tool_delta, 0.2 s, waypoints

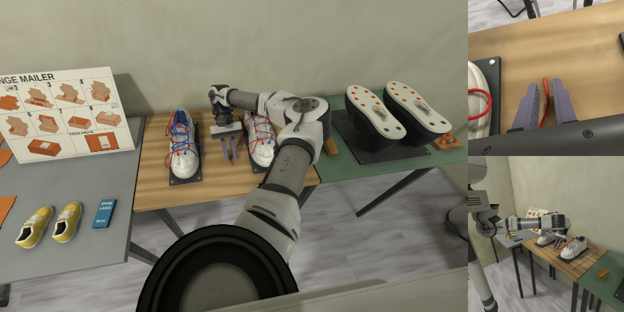R -13 590 435, 16 73 -66, -98 1 -22, 18. Base. Head -9 54. Camera 617, 0 80 59, 100 0 0

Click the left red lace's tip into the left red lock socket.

R493498507500500500497 B500500500 E502499
